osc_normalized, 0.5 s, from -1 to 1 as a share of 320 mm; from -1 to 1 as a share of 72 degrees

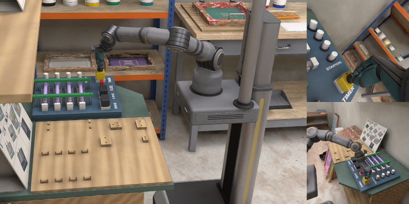R 522 -162 106, 0 -1 -100, 23 -97 1, 4, tips 13 30 105, 18 46 105, 3 47 105. Base. Camera 682 1840 969, -18 -87 -46, -98 18 5

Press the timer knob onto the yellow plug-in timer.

[-0.001, 0.000, 0.002, 0.000, 0.000, 0.000, 0.89, 0.000, 0.000, 0.000, -0.001, 0.007, 0.003, 0.000, 0.003, 0.004, 0.000, 0.000, 0.000]
